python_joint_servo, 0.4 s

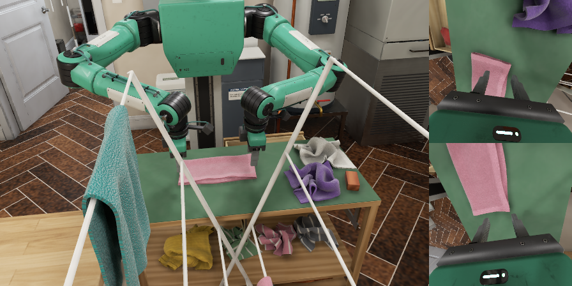R joints 87 27 -97 84 97 -89 -33, 614 -121 926, -21 -1 -98, 98 -2 -21, 50. L joints 73 25 -76 83 -96 101 146, 613 106 925, -21 -1 -98, 98 -2 -21, 50. Torso joints 650. Base. Camera 1498 -81 1531, -85 7 -53, 10 99 -4
right.servo_j([1.515, 0.472, -1.687, 1.459, 1.701, -1.549, -0.576])
right.gripper.move(0.050)
left.servo_j([1.272, 0.432, -1.318, 1.445, -1.677, 1.769, 2.546])
left.gripper.move(0.050)
torso.move(0.650)
base.move(0.000, 0.000, 0.000)

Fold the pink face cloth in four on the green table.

right.servo_j([1.508, 0.521, -1.677, 1.550, 1.675, -1.493, -0.309])
right.gripper.move(0.047)
left.servo_j([1.289, 0.496, -1.304, 1.517, -1.673, 1.781, 2.552])
